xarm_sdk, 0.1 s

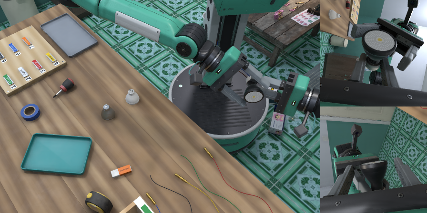R 601 -142 269, 52 73 -45, -4 -50 -86, 76. L 567 -127 265, -54 -84 -5, -4 -3 100, 27. Camera 1071 -414 887, -59 4 -81, 9 100 -2
right.set_servo_cartesian([600.6, -142.5, 269.0, -117.4, -13.7, -28.6])
right.set_gripper_position(585)
left.set_servo_cartesian([566.6, -127.3, 265.2, 93.0, -1.1, -33.0])
left.set_gripper_position(207)

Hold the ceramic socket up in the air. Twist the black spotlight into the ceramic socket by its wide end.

right.set_servo_cartesian([600.3, -160.7, 272.5, -119.9, -11.4, -23.1])
left.set_servo_cartesian([564.2, -145.0, 268.0, 91.7, -1.7, -33.5])
left.set_gripper_position(131)
